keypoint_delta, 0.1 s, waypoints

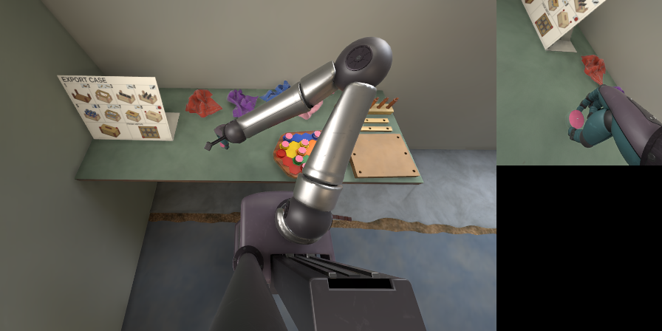R -111 660 411, 0 100 -1, -56 1 83, 20, tips 15 22 125, 15 70 125, 7 44 66, -10 41 59, -22 40 54. Base. Camera 797, 0 91 41, 100 0 0

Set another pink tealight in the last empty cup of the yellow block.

R501500502492500510508500486t500505499i501495499m500500500r500500500l500500500 B502349502
